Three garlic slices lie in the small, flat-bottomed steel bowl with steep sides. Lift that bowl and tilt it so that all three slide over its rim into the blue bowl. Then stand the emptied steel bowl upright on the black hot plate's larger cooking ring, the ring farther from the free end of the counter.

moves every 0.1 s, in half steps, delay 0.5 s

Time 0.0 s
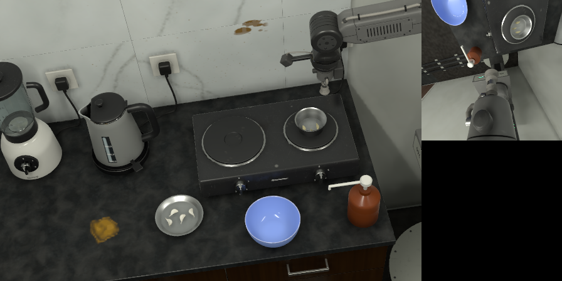C551 R533820541500600500492500600040e620766539

hold
R500510504
R497524514
R495540530
R492558543
R490570552500498500500
R490574559
R489574561500498500500
R490574563
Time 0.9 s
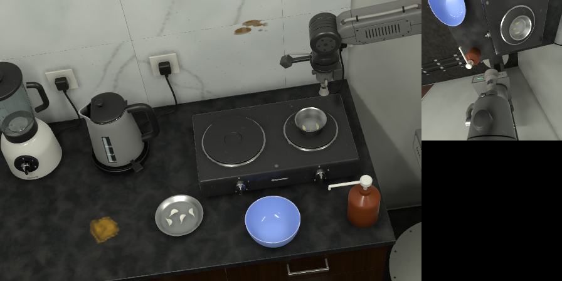C551 R532824544500600500492500600040e619766539

R489574561500496500500
R490576559
R489578557501496502500
R492580551
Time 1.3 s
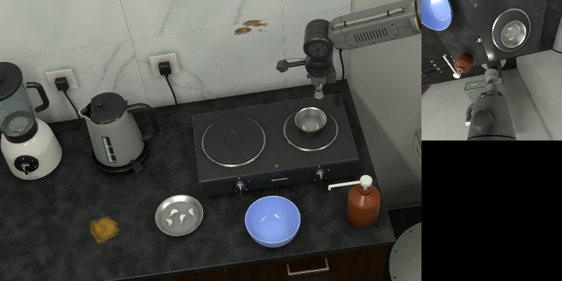C551 R530839556500600500491500600040e614767541

R494582542
R494580531
R495568519
R499548509
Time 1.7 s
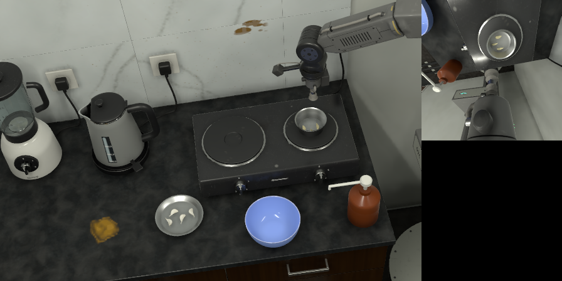C551 R528856569500600499489501599040e604770544

R501528502
R500510500500498500500
R500502500
hold
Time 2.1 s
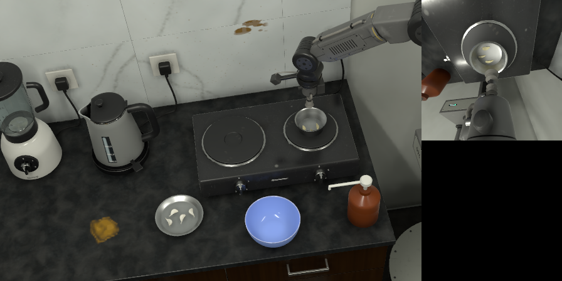C551 R526874577500600500488501599040e594775548

hold
R501514502
R501536502
R501552502
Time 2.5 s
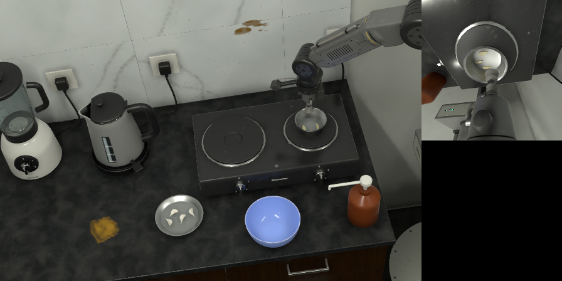C551 R526879578500600500487500599040e590777550

R501558502
R500550500
R499536498500500500460
R500520500
R500510500
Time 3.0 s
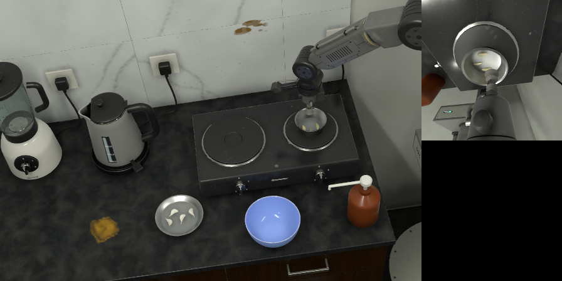C551 R526883578500600500487500599040e588778550

hold
hold
R500498500
R500492500
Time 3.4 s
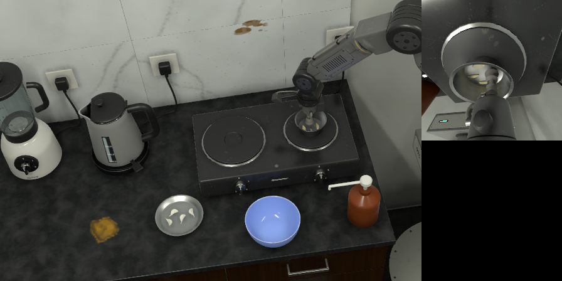C551 R526893578500600500487500599040e583783552

R500480500
R500468500
R500460500
R500460500
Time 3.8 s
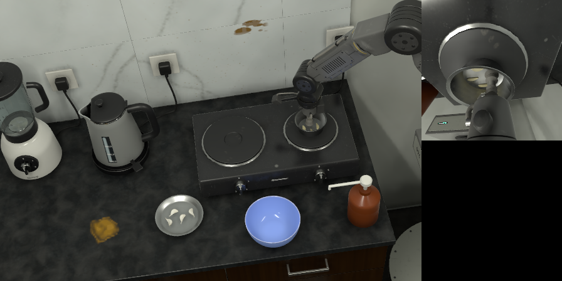C551 R526894578500600500487500599000e582783553

R500470500
hold
hold
R498500501502500499500
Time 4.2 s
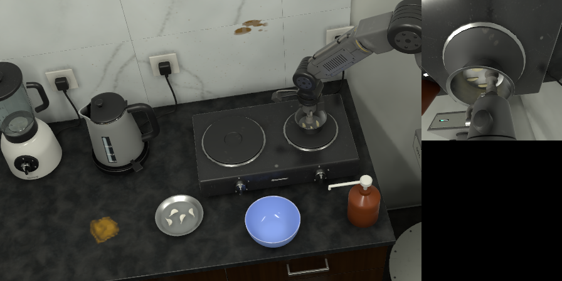C551 R526890578500600500487500599000e584781552

R496496502509500501500
R494492501516500502500
R483488496526498504500
R470486491532498504500
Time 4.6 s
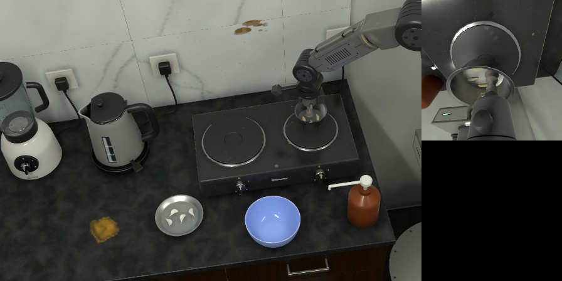C551 R526884578500600500487500599000e587779551

R455486480535496505500
R444484470537494506500
R438484457538492508500
R433484446538490508500
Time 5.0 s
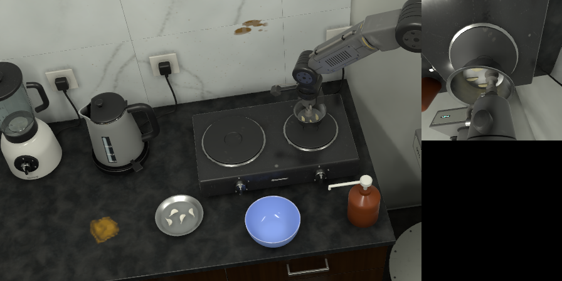C551 R525884578500600506487494599000e588779549

R432484438538490508500
R433486431538490508500
R440490421536490508500
R446492414534490509500
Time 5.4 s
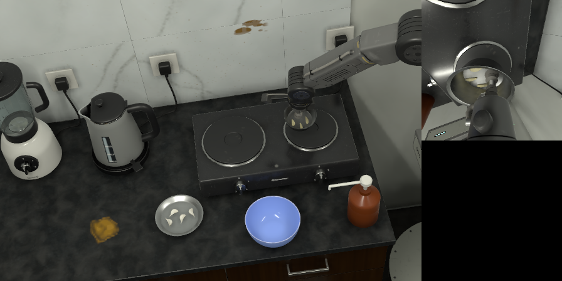C551 R516880574495595531485469594000e584780538

R455494410535490511500
R463498407538490512500
R471502406538490512500
R478504407535492511500
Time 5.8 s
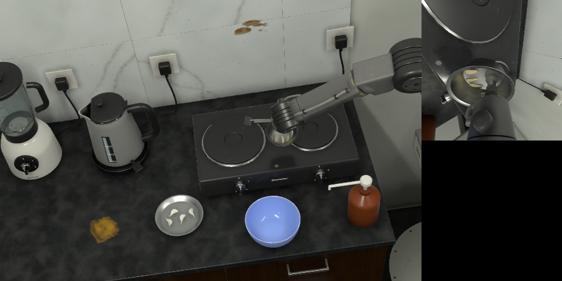C551 R502877561487582555481443580000e579787521

R486506412536492513500
R494508420536492513500
R498506434536494513500
R501506445534496514500
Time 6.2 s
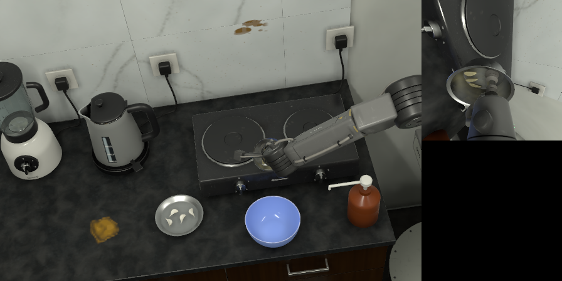C551 R492876541476563574481423560000e577797503

R505502461534498514500
R507496475534500514500
R506492484534500514500
R506492484531500513500
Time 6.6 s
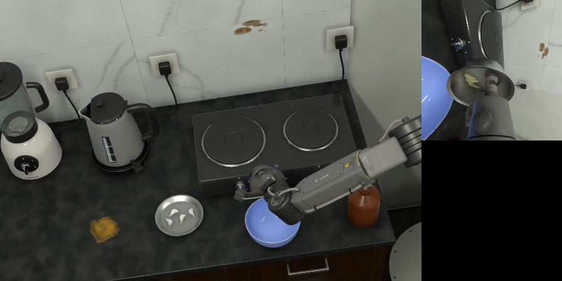C551 R489877524468542585485409539000e578811487

R506492484529500512500
R506492484529500512500
R506494484529500512500
R506496484528500510500
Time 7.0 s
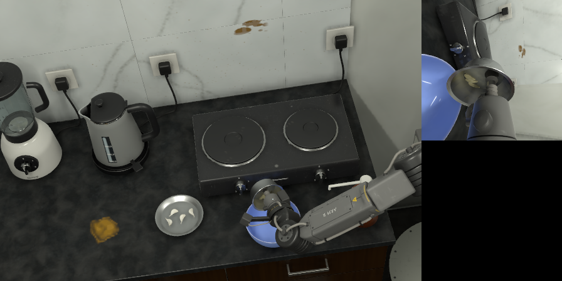C551 R489877513462512592496401511000e581824478

R506496484528500510500
R506496484526500511500
R505498487522500510500
R504500490516500506500
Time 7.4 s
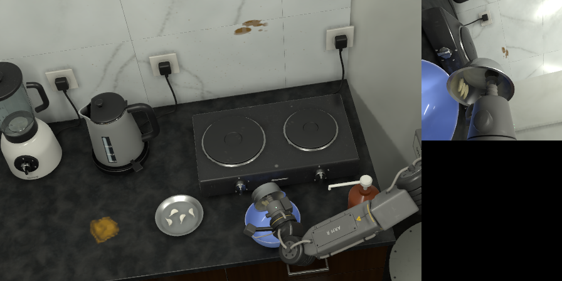C551 R491875509462487592505401488000e582834474

R502500495508500503500
hold
hold
hold
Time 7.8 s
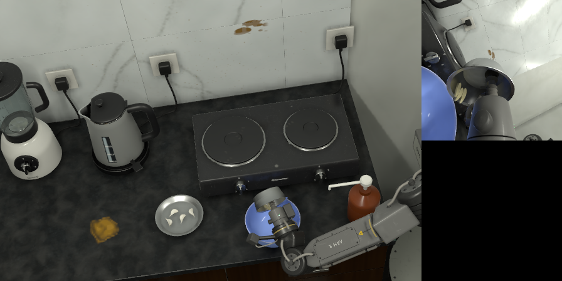C551 R492874506464466587513406468000e583844472

R498500505495500498500
R496500510487500495500
R494498516476500491500
R493498518469500487500
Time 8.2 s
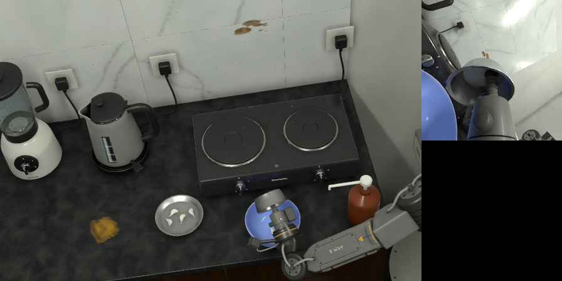C551 R493874504466458584516409461000e583847472

R492498521466500486500
R491498525465502484500
R488496533463504485500
R484498539464506487500
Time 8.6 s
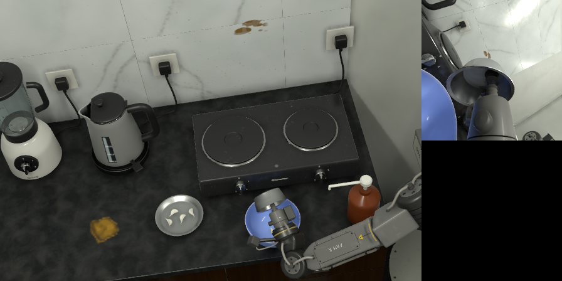C551 R492874505465463586514407465000e582845472

R483500546464510487500
R483502551465512489500
R482502555466512491500
R481502558466514491500
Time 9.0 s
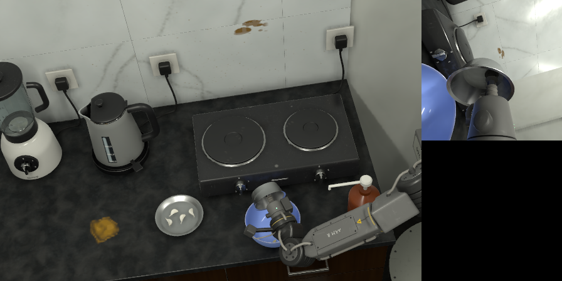C551 R490874510463488592504401489000e582833474

R480504561466516491500
R481504562466516493500
R482506564466516493500
R484506564465516495500
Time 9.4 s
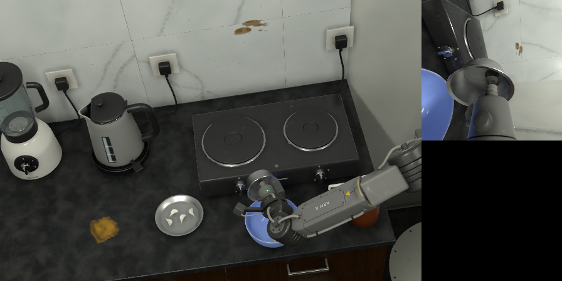C551 R487874520469517594495401516000e577821483

R484508564466518497500
R483508562466518497500
R483510562466518497500
R485510561467518499500
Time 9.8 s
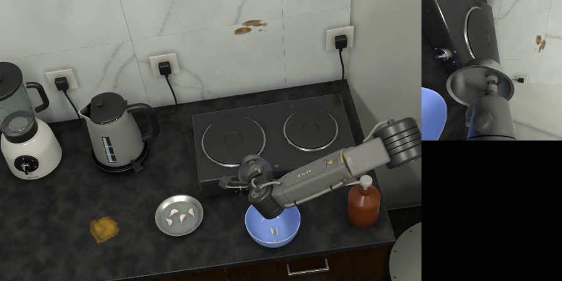C551 R482875533482542589492409541000e569815495

R487510556466518502500
R486512554466518502500
R487512551467516503500
R487514547465516504500
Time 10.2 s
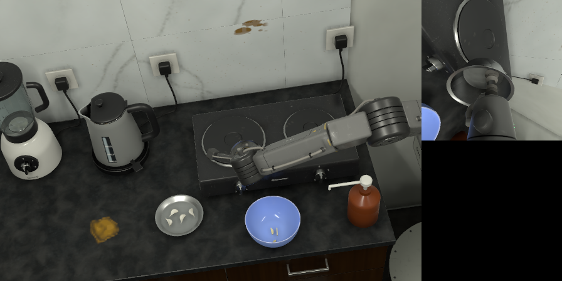C551 R479876547495564577496423563000e562813510

R488512542466514506500
R488514538466514506500
R489516531464512507500
R491518524463510509500
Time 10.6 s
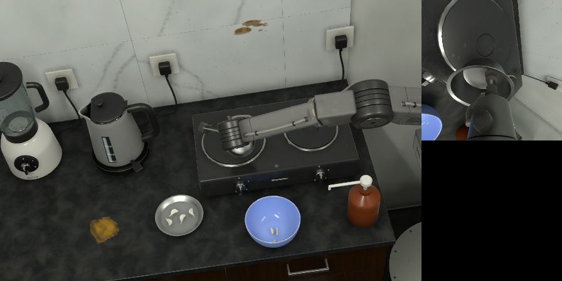C551 R475878559505581559506441581000e557815525

R492522517465508509500
R493526509466506508500
R495532504473504507500
R497536499481502506500
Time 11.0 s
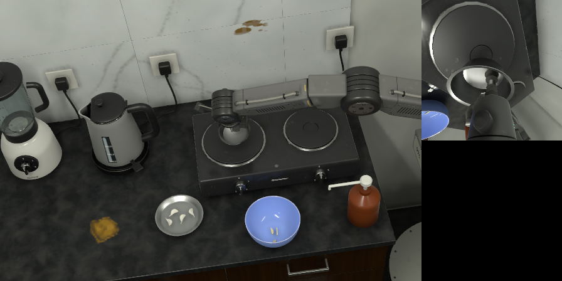C551 R472882569507593535518464592000e554819539

R499532498
R500526500
R500518500
R500512500500500500530
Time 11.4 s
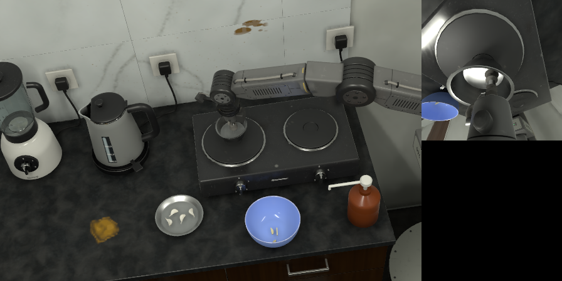C551 R470886573503600509525491596000e553823550

R500506500
hold
hold
hold
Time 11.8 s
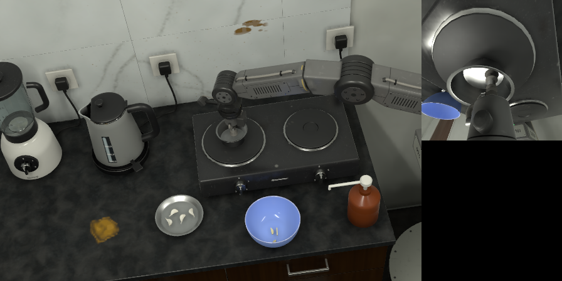C551 R470893573500600500526500597000e553825553

hold
hold
hold
hold
